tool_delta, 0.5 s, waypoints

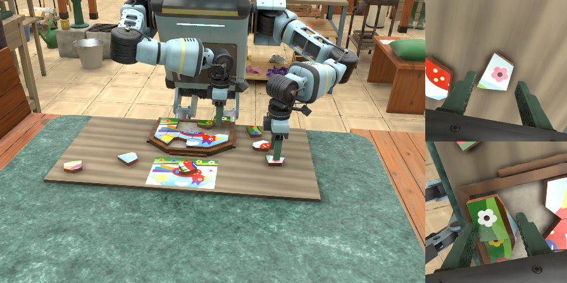R 38 651 1295, 0 100 0, -9 0 -100, 54. L 208 659 1087, 0 100 0, -1 0 -100, 55. Base. Camera 716, 1 50 87, 100 -2 0

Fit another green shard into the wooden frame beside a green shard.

R500501517500500500490 L501500522500499500500
